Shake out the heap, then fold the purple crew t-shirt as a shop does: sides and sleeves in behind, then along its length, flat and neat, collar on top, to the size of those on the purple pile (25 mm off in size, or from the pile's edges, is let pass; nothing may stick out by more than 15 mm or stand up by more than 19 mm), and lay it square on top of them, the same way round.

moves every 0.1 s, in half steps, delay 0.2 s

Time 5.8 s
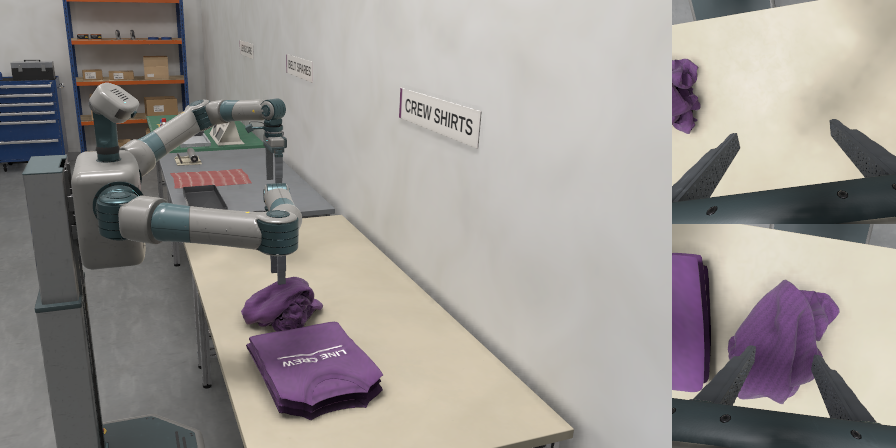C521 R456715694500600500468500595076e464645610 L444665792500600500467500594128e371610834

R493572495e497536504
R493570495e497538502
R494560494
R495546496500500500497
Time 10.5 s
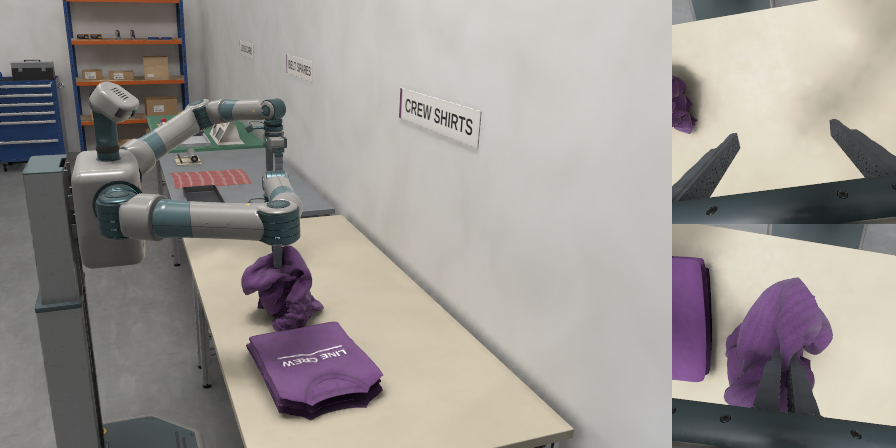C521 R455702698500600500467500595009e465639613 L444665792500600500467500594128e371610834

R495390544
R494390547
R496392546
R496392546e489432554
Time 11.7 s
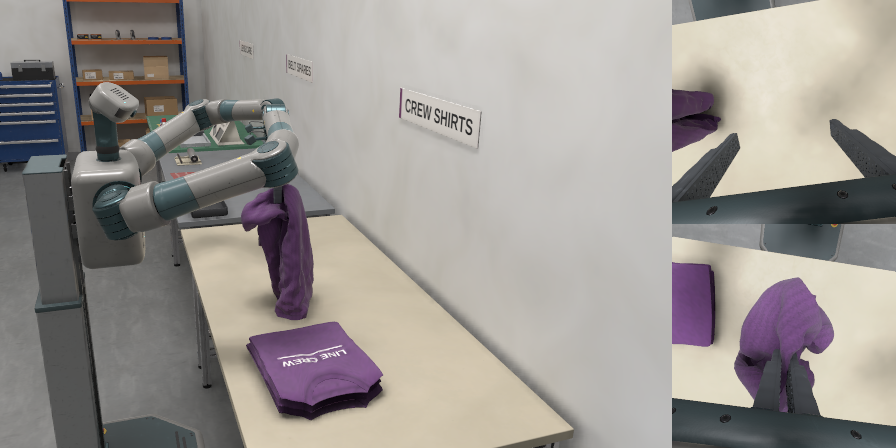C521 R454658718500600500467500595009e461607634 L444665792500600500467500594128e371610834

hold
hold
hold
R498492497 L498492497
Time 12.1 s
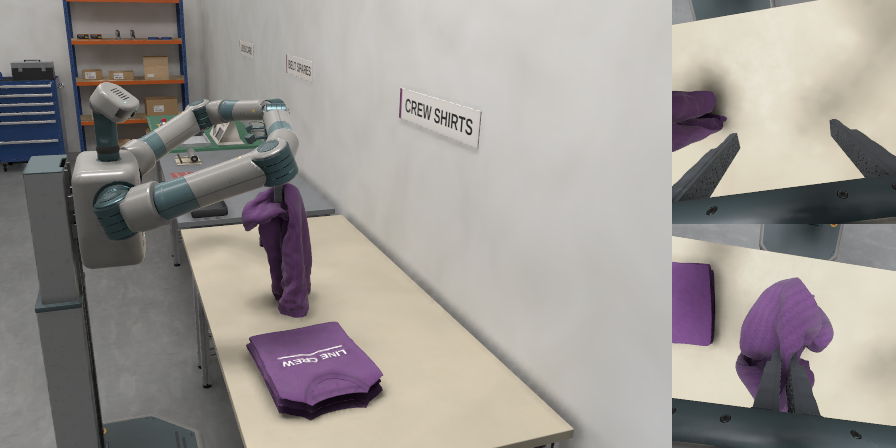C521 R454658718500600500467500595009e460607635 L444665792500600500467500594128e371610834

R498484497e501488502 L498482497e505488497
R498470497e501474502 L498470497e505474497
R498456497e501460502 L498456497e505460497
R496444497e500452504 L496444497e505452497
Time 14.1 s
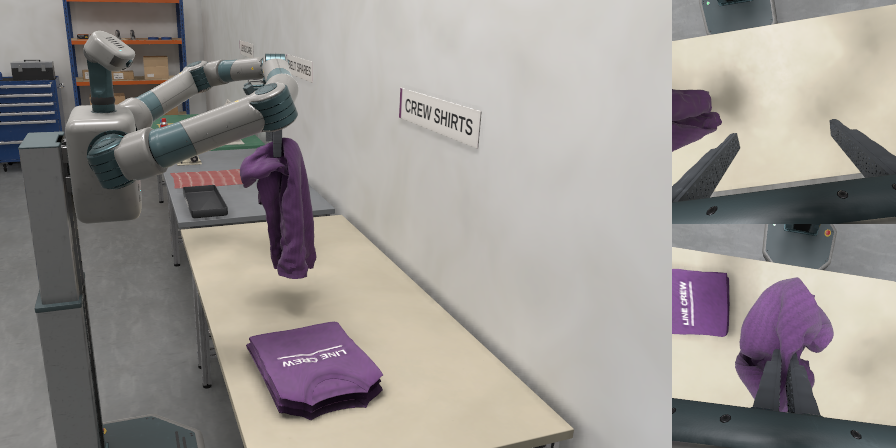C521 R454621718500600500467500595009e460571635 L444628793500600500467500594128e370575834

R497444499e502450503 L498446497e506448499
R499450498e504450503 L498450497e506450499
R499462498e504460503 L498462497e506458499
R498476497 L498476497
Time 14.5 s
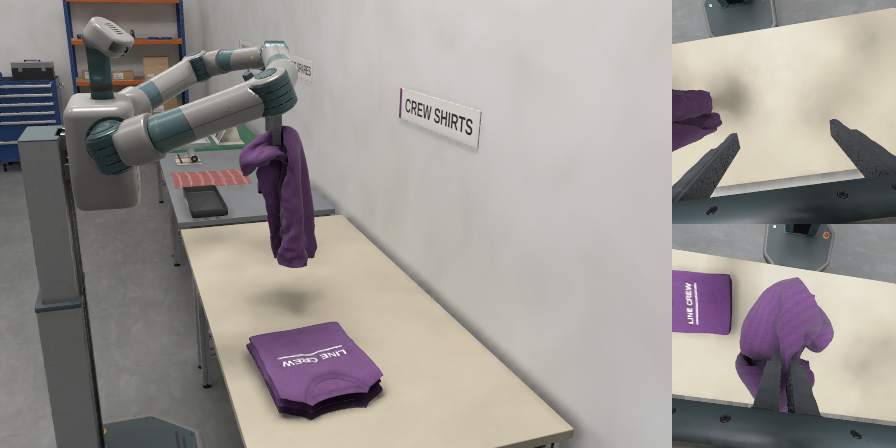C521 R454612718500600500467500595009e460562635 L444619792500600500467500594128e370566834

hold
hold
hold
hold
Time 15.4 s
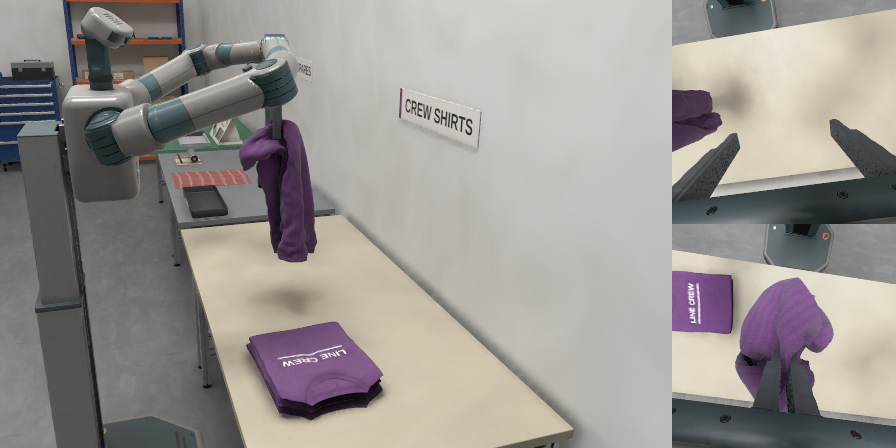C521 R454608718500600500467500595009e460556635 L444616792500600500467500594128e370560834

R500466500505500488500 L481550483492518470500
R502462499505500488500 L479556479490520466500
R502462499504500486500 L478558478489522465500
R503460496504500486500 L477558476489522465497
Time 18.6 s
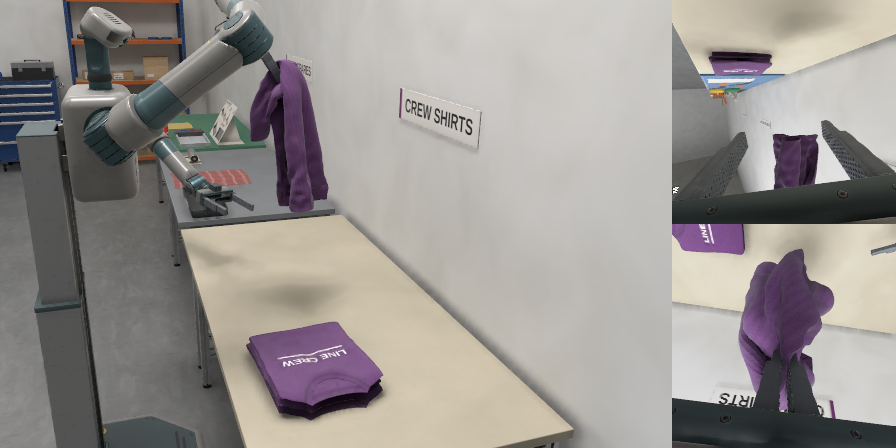C521 R458565719551584517467500595009e446529628 L415683768570510429571506571105e310623847

R500488496
hold
hold
hold
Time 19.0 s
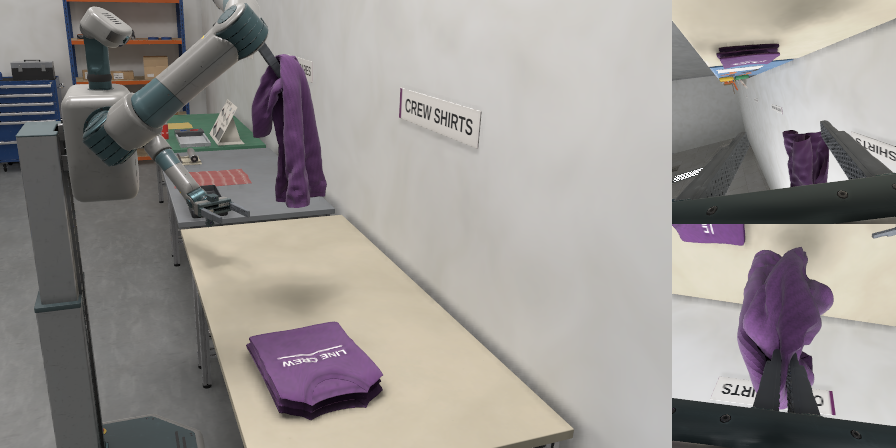C521 R459561719554582519467500595009e443526627 L412689766566500424576500566102e313630845

hold
hold
R497498495 L498496497
L497496495
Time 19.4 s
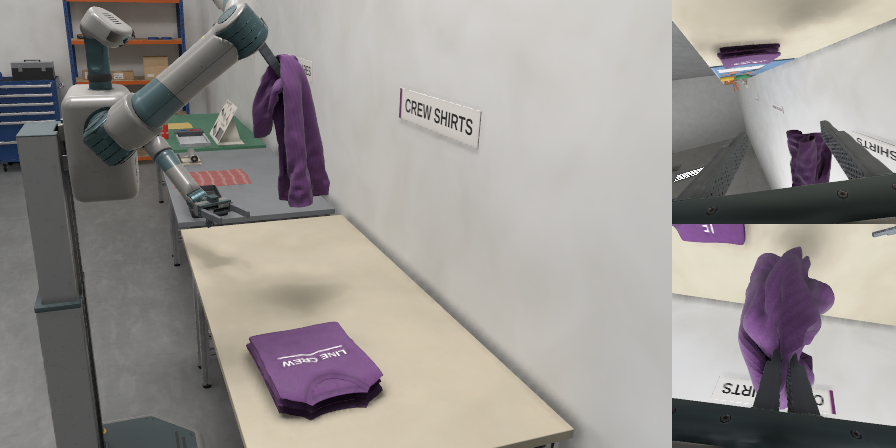C521 R459561719554582519467500595009e443526627 L412689766565500424576500565102e313630845

hold
R497496495
hold
hold
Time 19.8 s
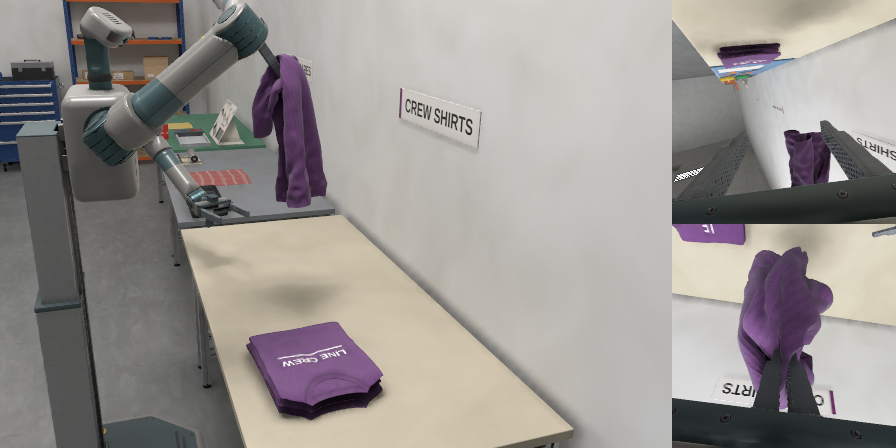C521 R459561719554582519467500595009e443526627 L412689766565500424576500565102e313630845

hold
hold
hold
hold
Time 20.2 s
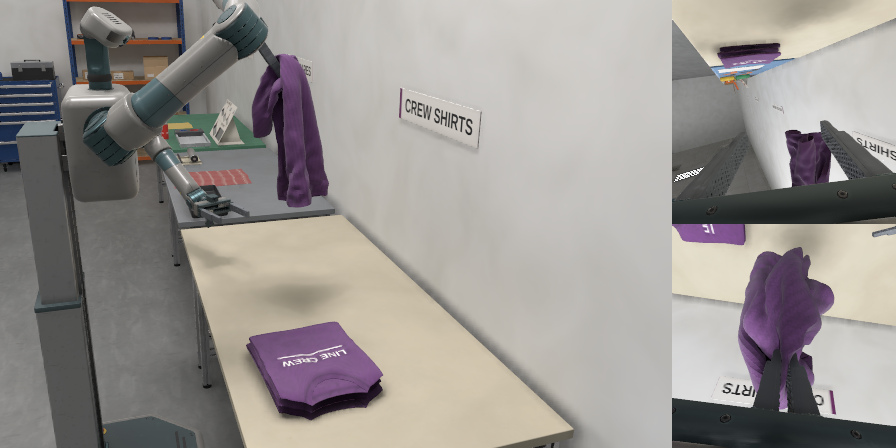C521 R459561719554582519467500595009e443526627 L411689766565500424576500565102e313630845

hold
hold
hold
hold
hold
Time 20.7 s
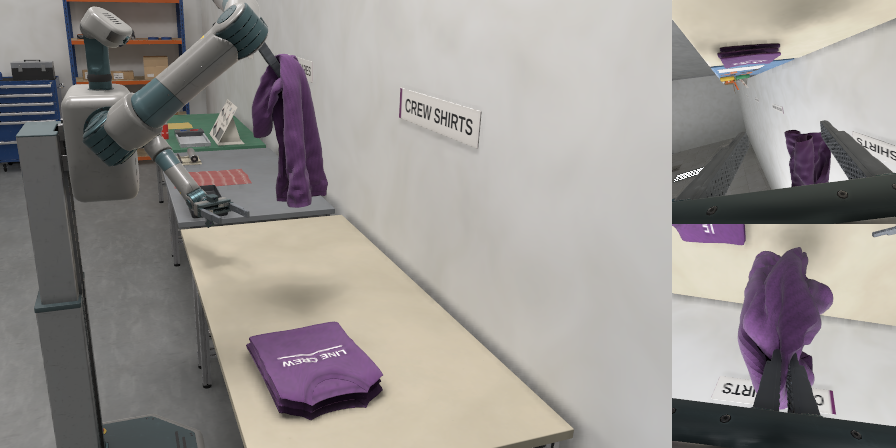C521 R459561719554582519467500595009e443526627 L411689766565500424576500565102e313630845

hold
hold
hold
hold
hold
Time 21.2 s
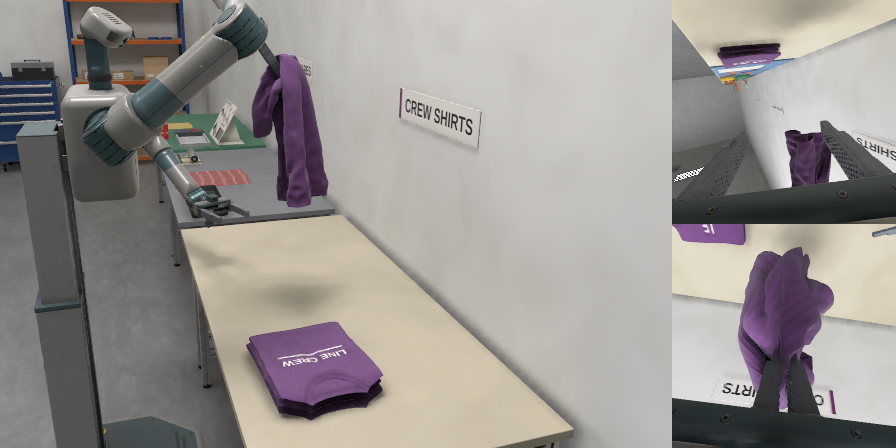C521 R459561719554582519467500595009e443526627 L411689766565500424576500565102e313630845

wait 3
L509488491
L520478482500500500497
L538462470
L551450460500500500496
L560440455
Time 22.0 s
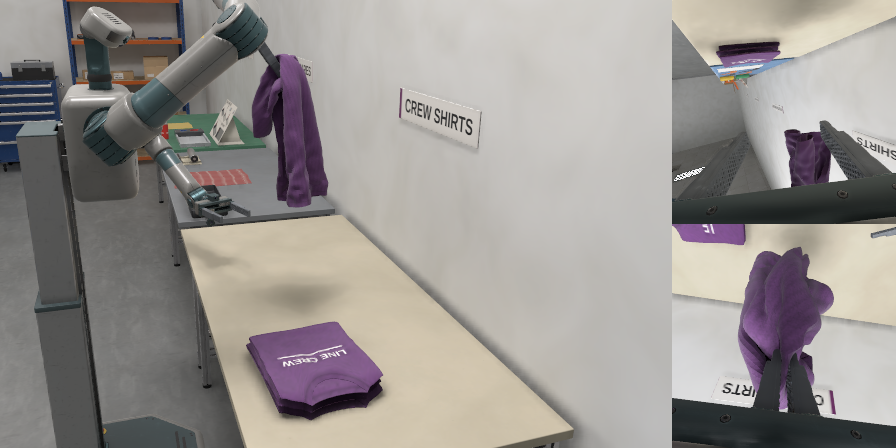C521 R459561719554582519467500595009e443526627 L413687765565500424576500565099e313630845

L563438453
L565436452
L562436452500500500496
L562436452
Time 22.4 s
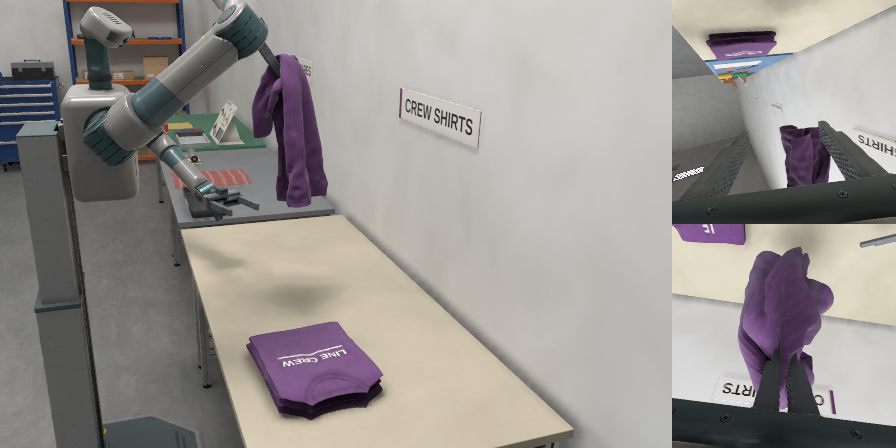C521 R459561719554582519467500595009e443526627 L423678758565500424576500565097e318630845

L562436452
L565436452
L563438453502500499497
L553448459
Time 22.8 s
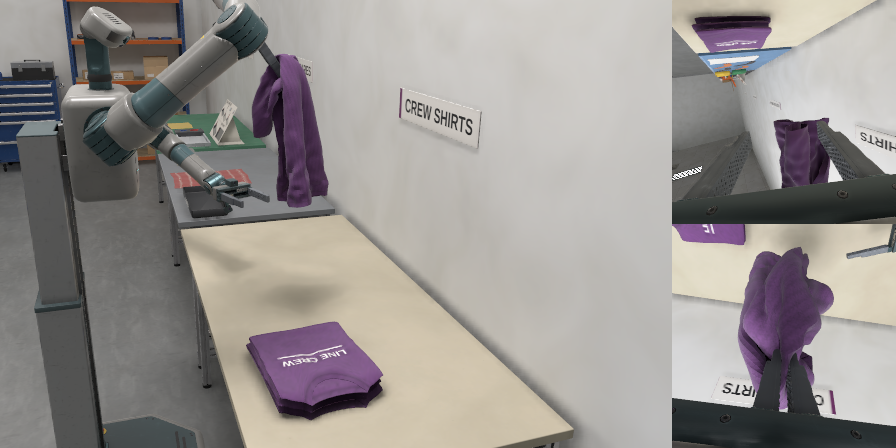C521 R459561719554582519467500595009e443526627 L434668750565500424576501565093e325632845

L540460469
L522474478
hold
hold
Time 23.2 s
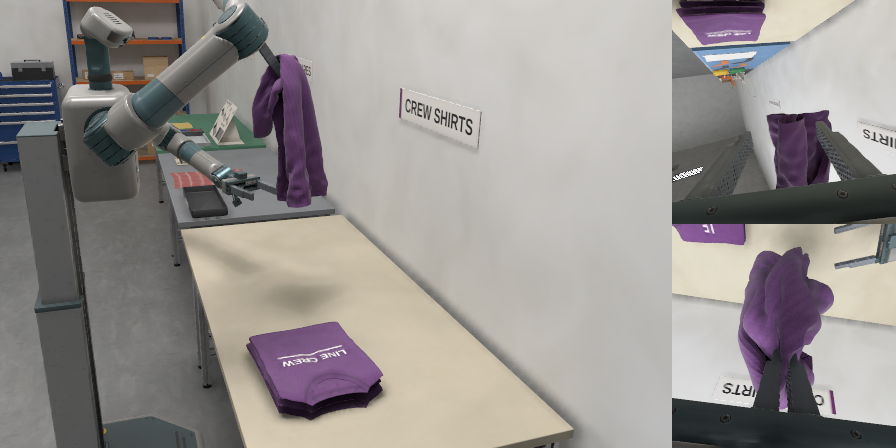C521 R459561719554582519467500595009e443526627 L442660744565500424576500565090e333633844

hold
hold
hold
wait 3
L504496491
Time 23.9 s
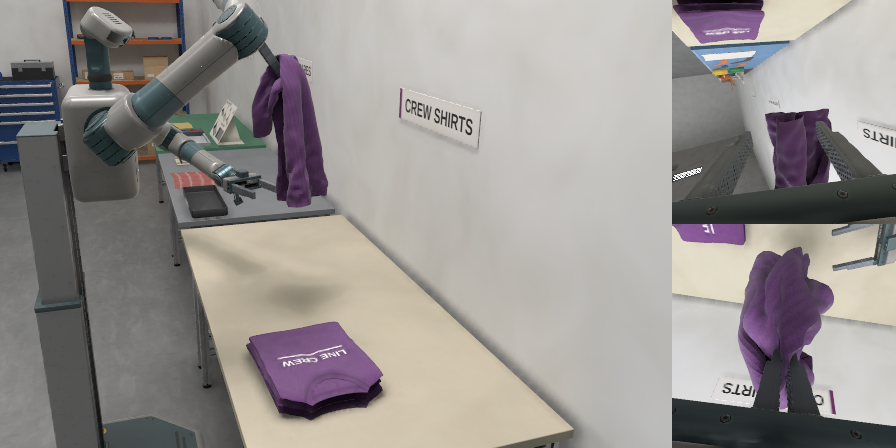C521 R459561719554582519467500595009e443526627 L443659744565500424576500565090e334633843

L514494483500500500497
L527490471
L538488461
L544486455
L544486452
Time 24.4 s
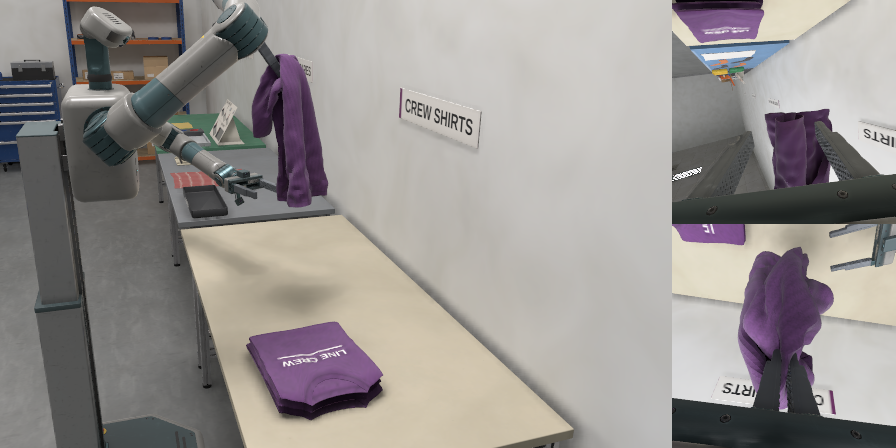C521 R459561719554582519467500595009e443526627 L445659742565500424576500565087e336634843

L546486451
L544486452500498500497
L547486453
L545486454
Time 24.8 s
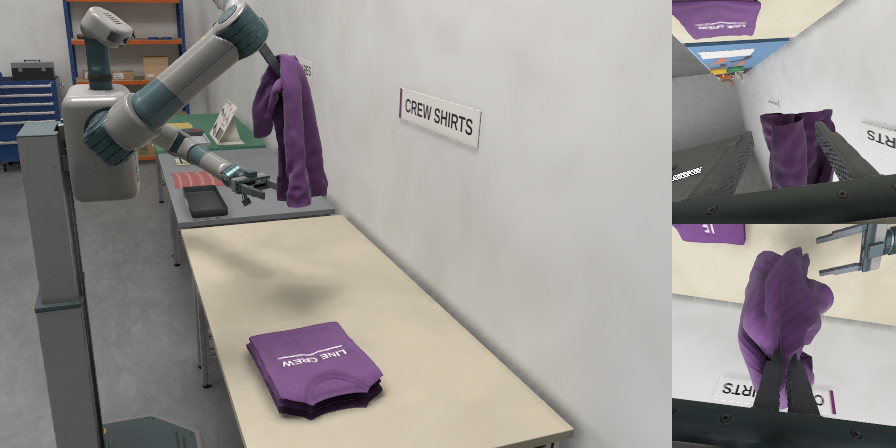C521 R459561719554582519467500595009e443526627 L453657735565500424576500565087e345638839

L538488461
L528492468
L516494480
hold
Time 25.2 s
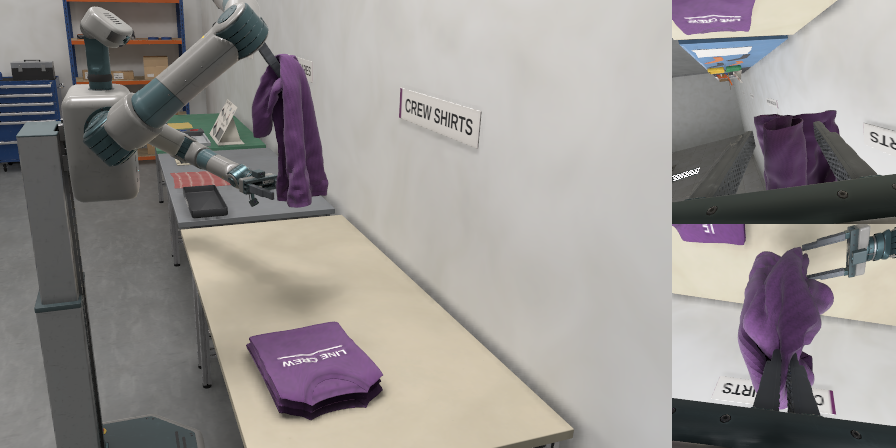C521 R459561719554582519467500595009e443526627 L460655728565500424576500565084e353642834

L500496496
R496498497
hold
hold
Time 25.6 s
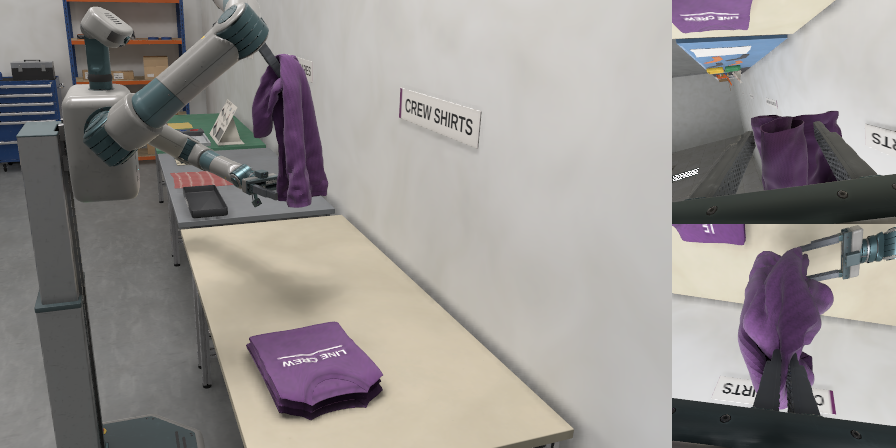C521 R459561719554582519467500595009e443526627 L463654726566500425575500566084e355643833

L499498498500500500479
hold
hold
hold
L496498497500500500479
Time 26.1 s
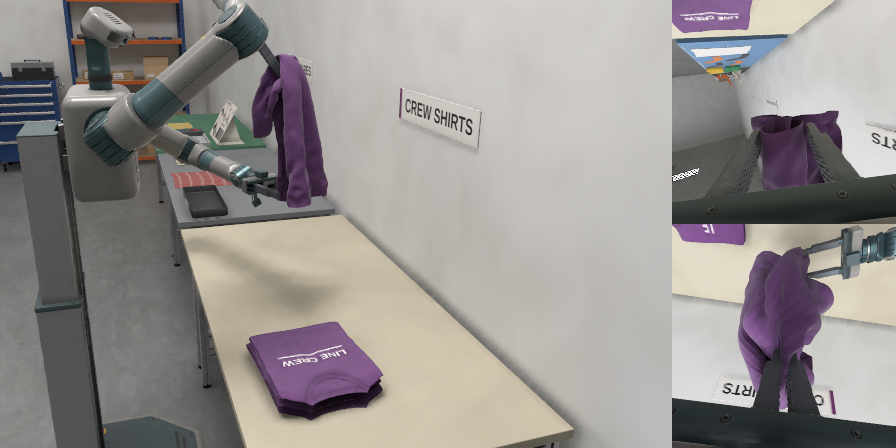C521 R459561719554582519467500595009e443526627 L463654726566500425575500566063e355643833

hold
hold
hold
L498498497500500500490
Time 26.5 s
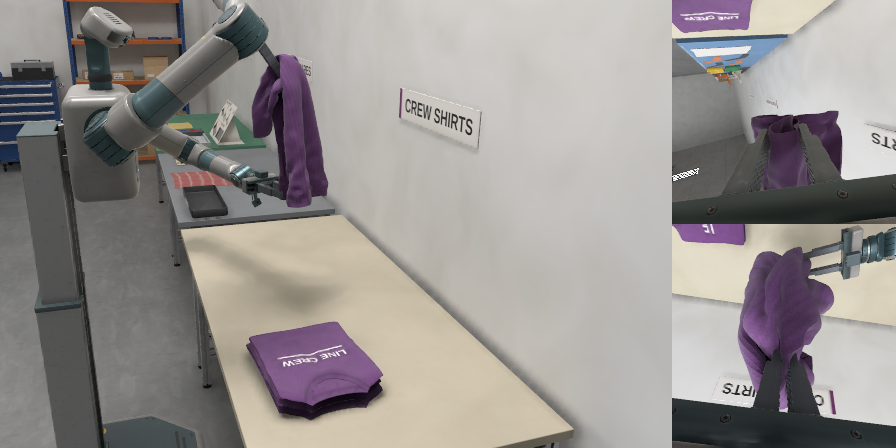C521 R459561719554582519467500595009e443526627 L462654726566500425575500566042e355643833

L498498497500500500490
L498498497500500500490
hold
L499498498502500499497
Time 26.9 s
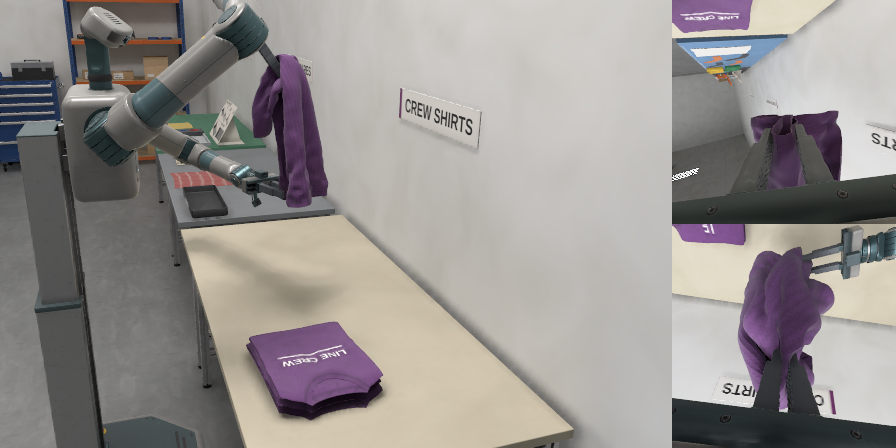C521 R459561719554582519467500595009e443526627 L462654726566500425575500566022e355643833

hold
hold
L498498497500500500500
L498498497500500500491
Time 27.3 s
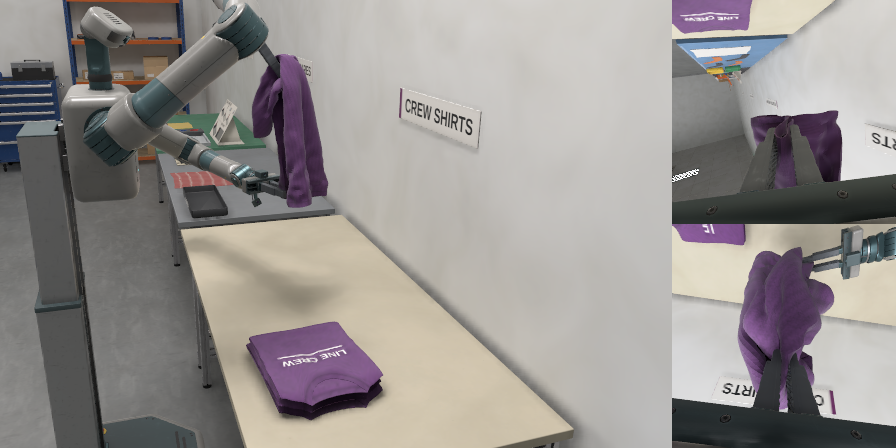C521 R459561719554582519467500595009e443526627 L463654726566500425575500566019e355643833

L498498497500500500491
L496498497500500500495
L496498497500500500495
hold
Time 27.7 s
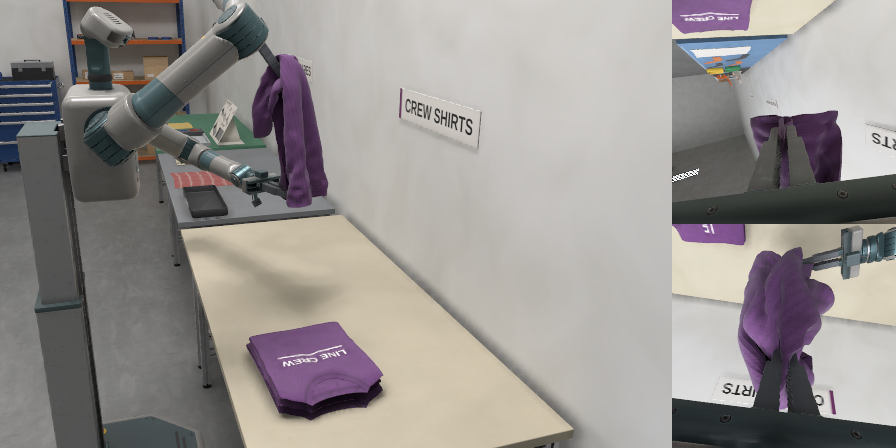C521 R459561719554582519467500595009e443526627 L463654726566500425575500566010e355643833

hold
L499498498
hold
hold
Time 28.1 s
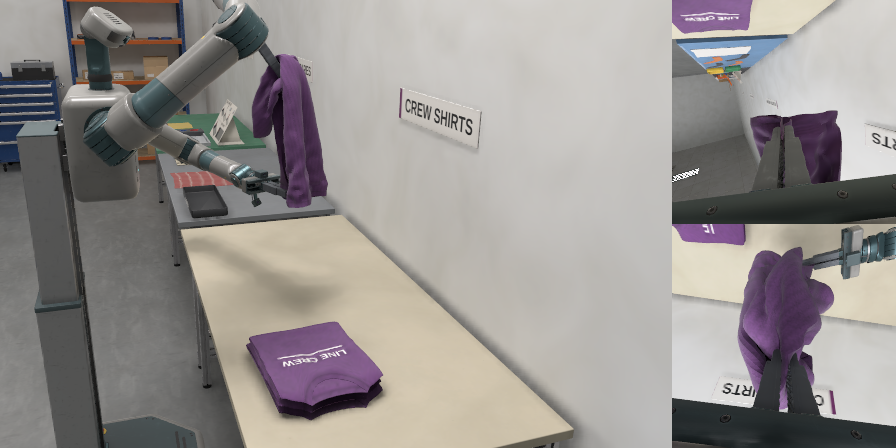C521 R459561719554582519467500595009e443526627 L462654726566500425575500566003e355643833

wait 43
R497498495 L495490503496500505500
R498500492 L493480508490500510500
R497504490 L489466517485500518500
R498506488 L487458521480498525500
R498508485 L483448528476498531500
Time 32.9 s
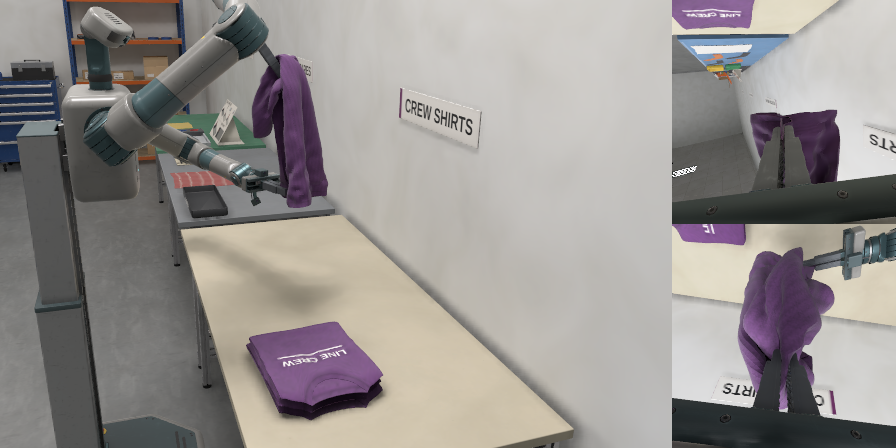C521 R459561719554582519467500595009e443526626 L462653727566500425575505566003e355642833

R497508483 L481444531474498535500
R497508483 L482440533472498536500
R497508483 L482442533470498537500
R497508483 L482440533470498537500
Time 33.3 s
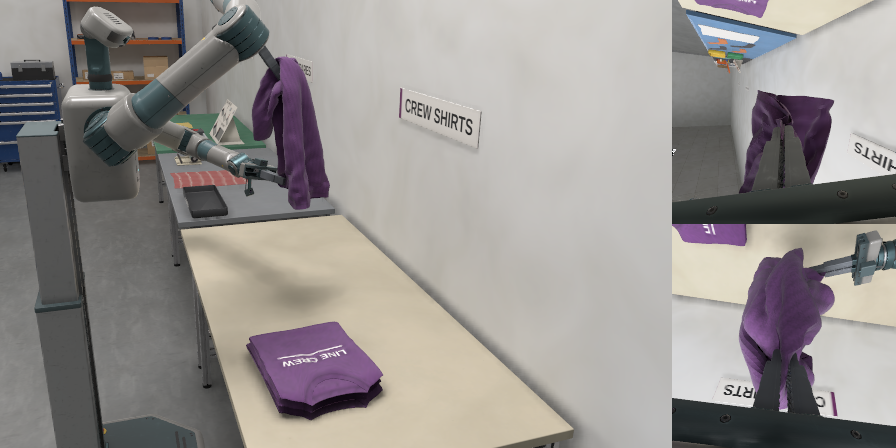C521 R459563717554582519467500595009e444527625 L460645732566502425572526564003e352636838

R497508483 L482440533470498537500
R499508482 L482438533470500537500
R499508482 L482440533470498537500
R499508482 L481438531470498537500
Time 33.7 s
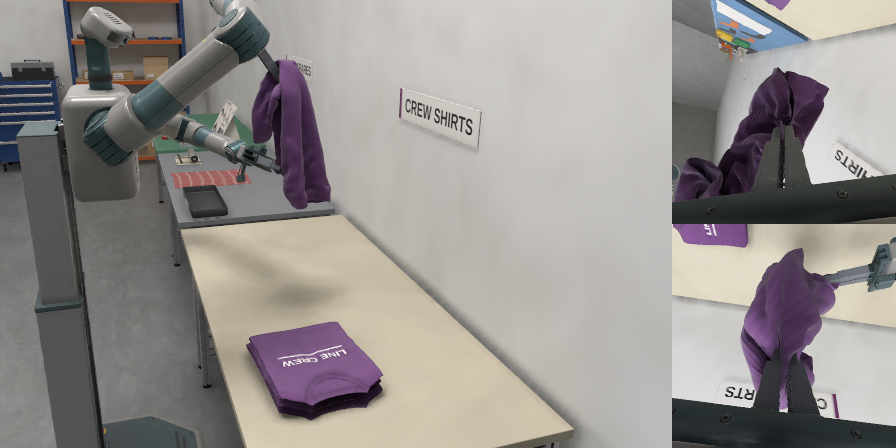C521 R459565715554582519467500595009e444528623 L457636738567503426563551559003e349625843

R497510483 L481440531472498536500
R497508483 L481440531472498536500
R497508483 L481440531472500536500
R499508482 L479440532470498537500
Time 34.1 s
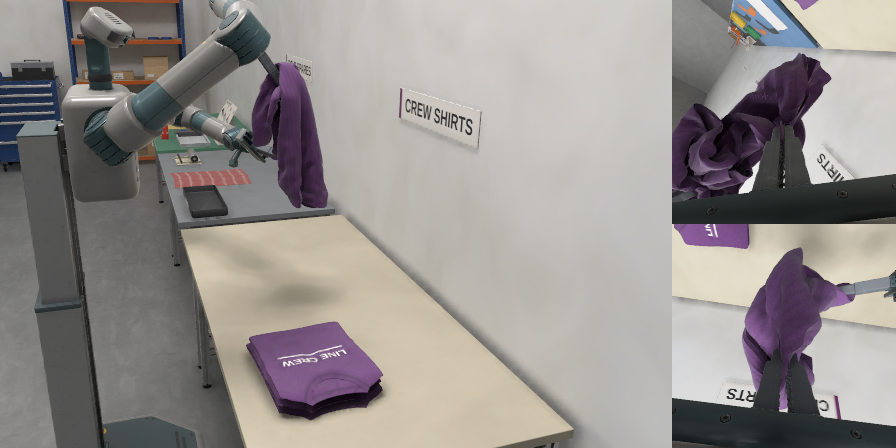C521 R459566712554582519467500595009e445529620 L455626744567505426549572549003e346610848

R499510482 L481440531470498537500
R499510482 L481440531470498537500
R497508483 L481440531472500536500
R497508483 L481440531472498536500
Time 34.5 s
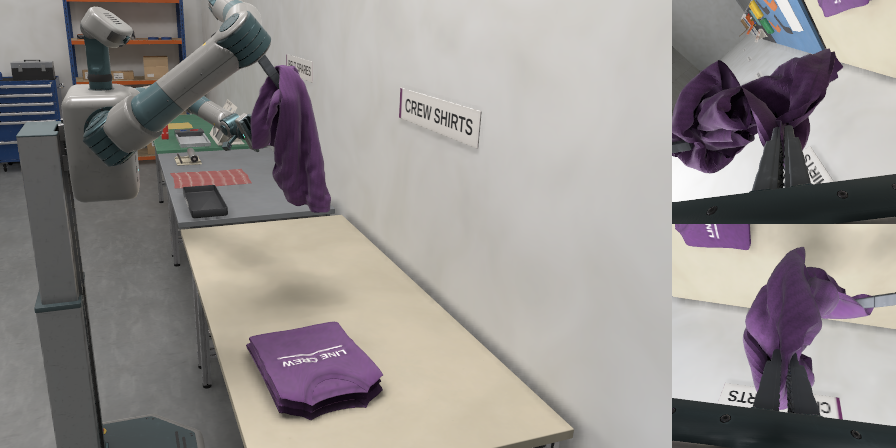C521 R459568710554582519467500595009e446530618 L452617750567506426532588536003e342593850

R497508483 L481440531472498536500
R497510483 L483438530470498537500
R497510483 L483438528470498537500e473420488
R497512483 L487440521470496537500e474438490
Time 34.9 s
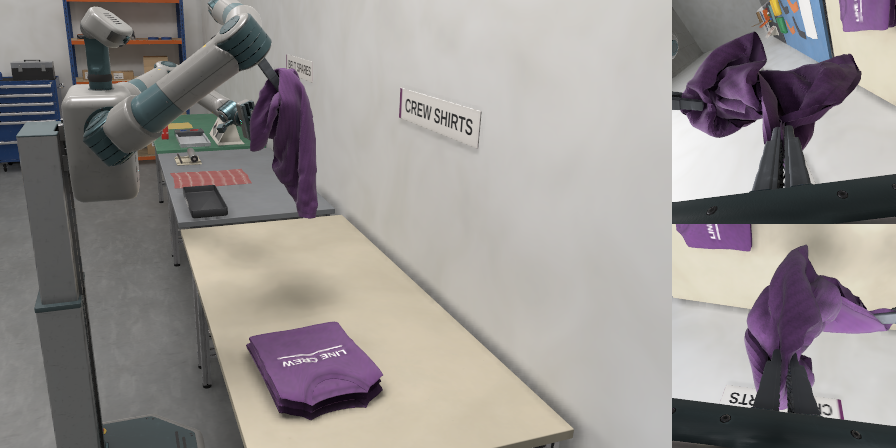C521 R459570708554582519467500595009e446532616 L449607756566508425513597521003e337577850

R498512485 L489442513470494537500e476458493
R499514487 L491442505470492537500e478466494
R498514488 L494442501472492536500e482464492
R498516488 L495442498472490536500
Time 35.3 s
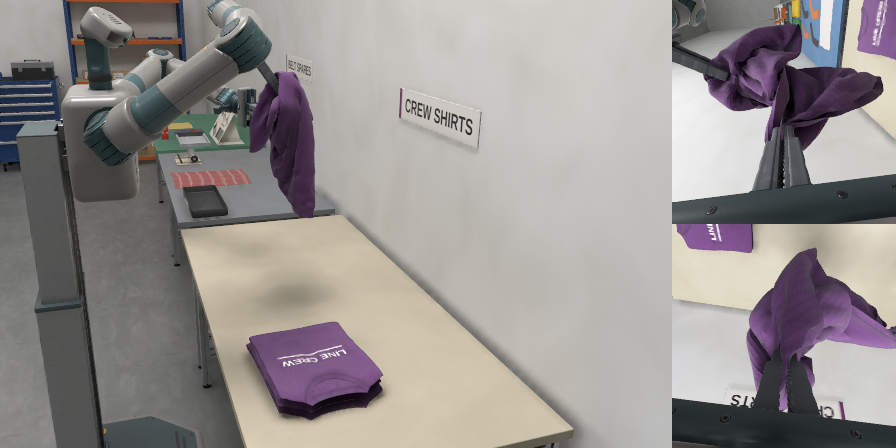C521 R459572706554582519467500595009e447533614 L447598760566509425492600505003e331566848

R495516487 L496442497472490536500
R497516486 L495444496470490537500e488454486
R497516486 L495444496469490535500
R498516488 L495444496471490534500
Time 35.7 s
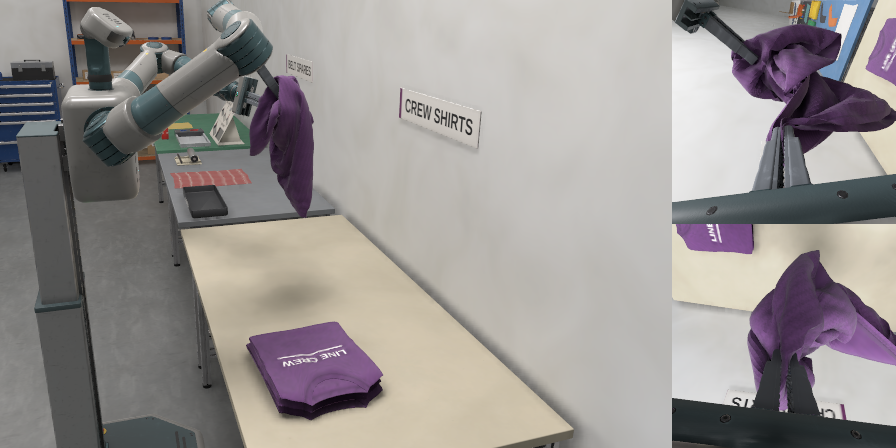C521 R459575705554582519467500595009e447534612 L446589760568511427472595488003e328560847

R497516490 L495444496472490536500e487444477
R496514489 L495442496472490536500e487446477
R496514489 L495444496472490536500e486452478
R497514486 L494442497471490534500e485458481
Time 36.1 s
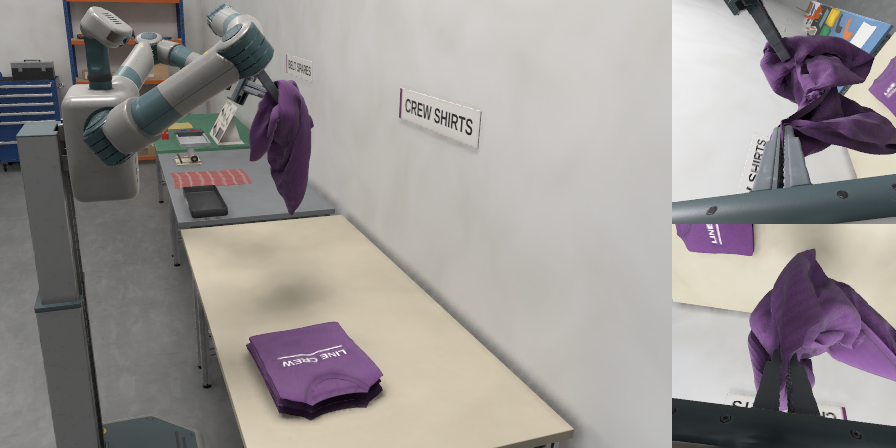C521 R459578703554582519467500595009e448536611 L446580760569513429454584471003e325551844

R498516488 L494444497470490537500e486464483
R498516488 L494442497470490537500e486466483
R496516489 L495444496470488537500e489468483
R496516489 L495444496471488534500e489466481
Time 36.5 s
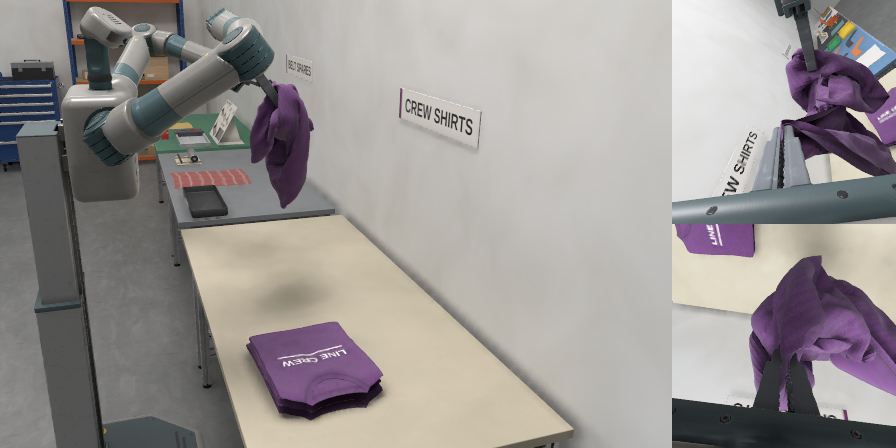C521 R459581702554582519467500595009e449537610 L445571760570516430441567456003e322544840

R496516489 L494444497471488534500e489466481
R496516489 L493444495472490536500e491466480
R498516488 L494442497470490537500e493468479
R498514488 L495444496470490537500e495468478
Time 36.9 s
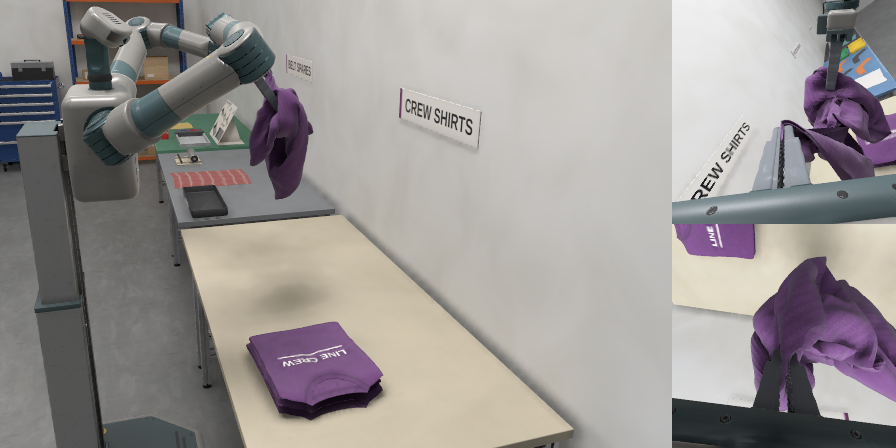C521 R459584701554582519467500595009e449539608 L445563760571519432432546443003e319538837

R498514488 L496446493471490534500e497468479
R496514489 L497460495479494523500
R496514489
hold
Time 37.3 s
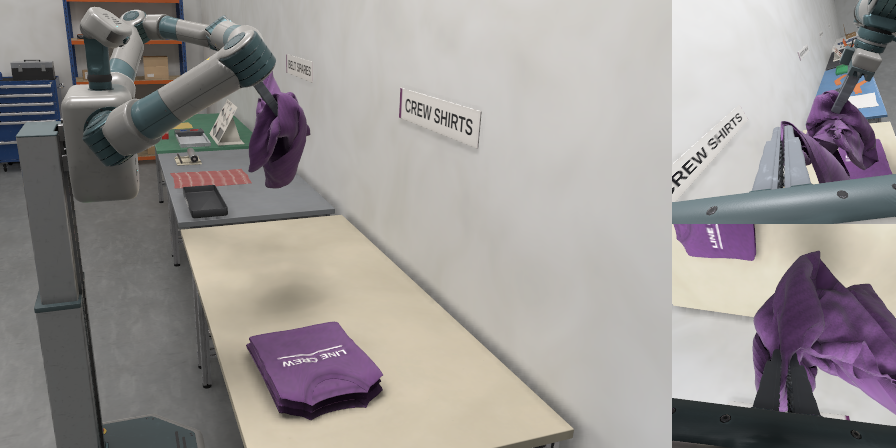C521 R459586699554582519467500595009e450540607 L444554759570523432429522434003e317533834

hold
hold
hold
hold
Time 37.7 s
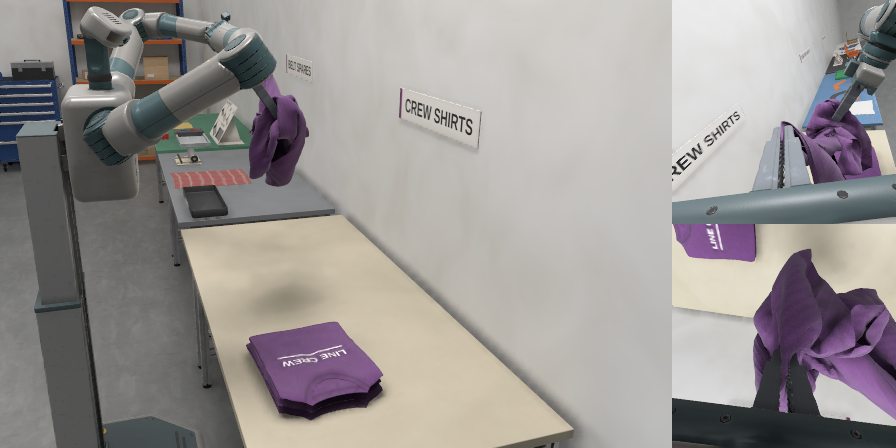C521 R458588698554582519467500595009e450541606 L444552759570523432428517432003e317531833

hold
hold
hold
L495498496
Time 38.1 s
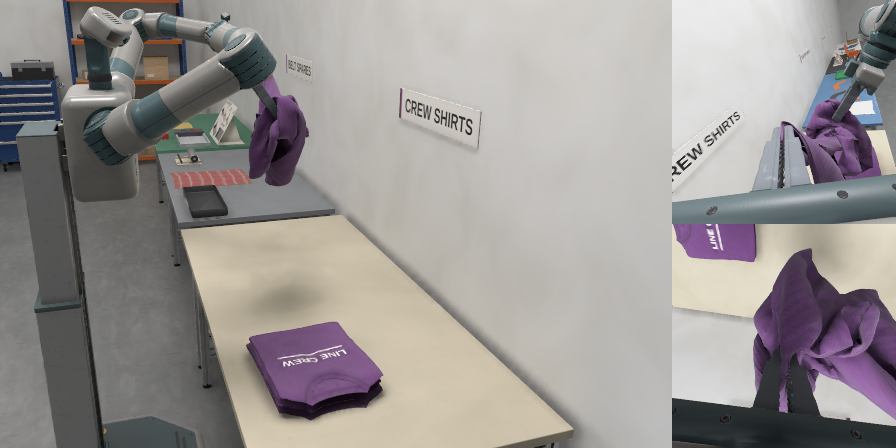C521 R458588698554582519467500595009e450541606 L444552759570523432428517432003e317532833

hold
hold
L498496497
hold
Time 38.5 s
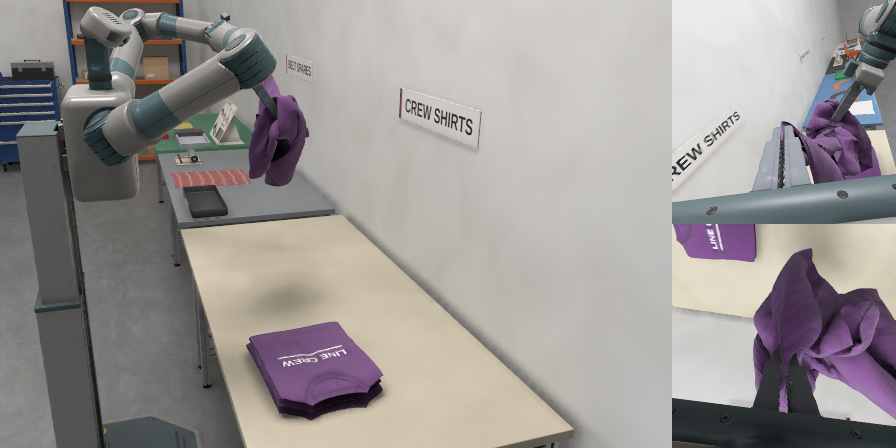C521 R458588698554582519467500595009e450541606 L444552759570523432428517432003e317532833

hold
hold
hold
L496498497
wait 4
R498500497500500500536
hold
hold
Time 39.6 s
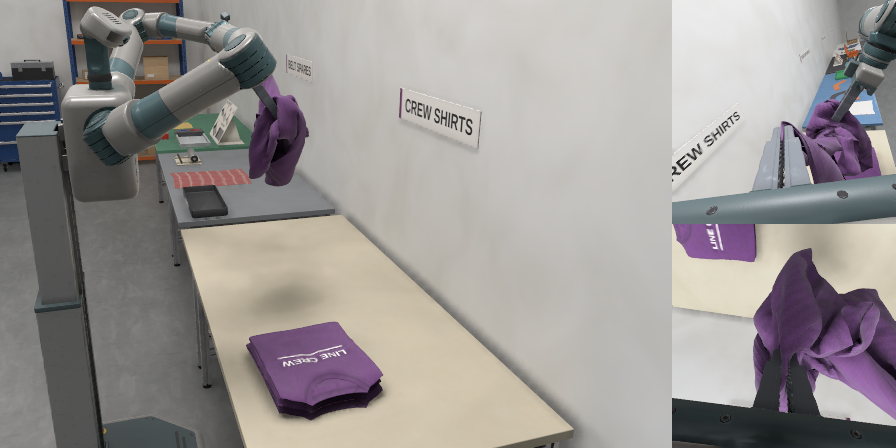C521 R458588698554582519467500595009e450541606 L444552759570523432428517432003e317531833

hold
R498498497500500500540
R498498497500500500540
R498498497500500500515
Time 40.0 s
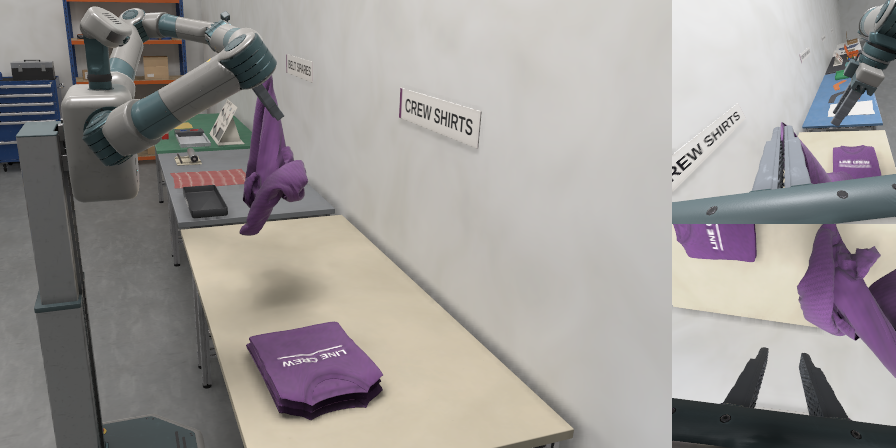C521 R458588698554582519467500595045e450541606 L444552759570523432428517432003e317531833

hold
hold
hold
R496498481
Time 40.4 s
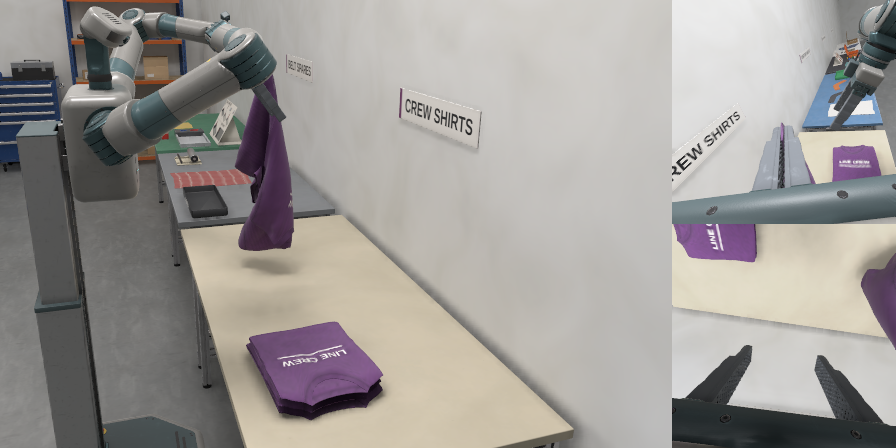C521 R458588698554582519467500595090e450541606 L444552759570523432428517432003e317531833

R497496463500500500507
R498494435e484510434
R499492416500500500505
R500494402
